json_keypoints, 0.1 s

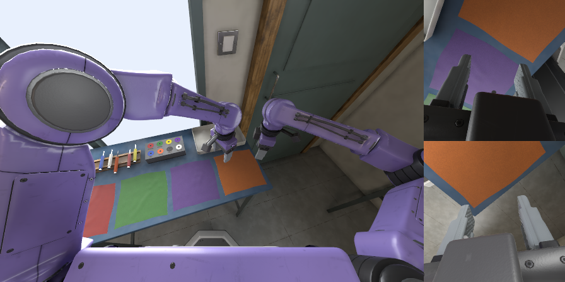R 462 -203 160, 0 0 -100, 96 -27 0, 58. L 446 -41 160, 0 0 -100, -80 -60 0, 58. Base. Head 0 52. Camera 126 0 655, 62 0 -79, 0 -100 0
{"right": {"points": [462.4, -203.1, 279.8, 424.8, -192.5, 159.9, 500.0, -213.2, 159.8]}, "left": {"points": [446.2, -41.5, 279.8, 415.2, -64.7, 159.8, 477.7, -18.2, 159.8]}, "base": [0.0, 0.0, 0.000], "head": [0.000, 0.908]}

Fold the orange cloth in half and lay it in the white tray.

{"right": {"points": [469.6, -207.3, 266.6, 432.1, -203.8, 146.7, 506.9, -210.3, 146.6]}, "left": {"points": [440.4, -51.6, 265.7, 407.9, -69.9, 145.6, 473.2, -33.4, 145.7]}, "base": [0.0, 0.0, 0.001], "head": [-0.003, 0.910]}
